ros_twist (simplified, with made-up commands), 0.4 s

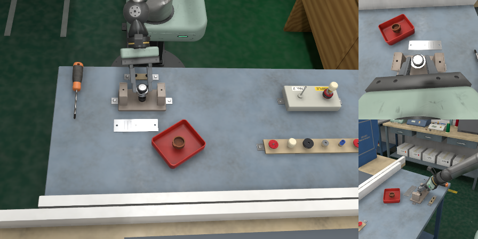R 553 -64 70, 74 7 -67, 10 -100 0, 37. Base. Camera 1269 -106 1067, -51 13 -85, 7 99 10

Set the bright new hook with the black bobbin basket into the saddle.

twist: {linear: {x: -0.001, y: 0.000, z: -0.005}, angular: {x: 0.00, y: 0.00, z: 0.00}}
gripper: {position: 0.027}
cmd_vel: {linear: {x: 0.000, y: 0.000}, angular: {z: 0.000}}
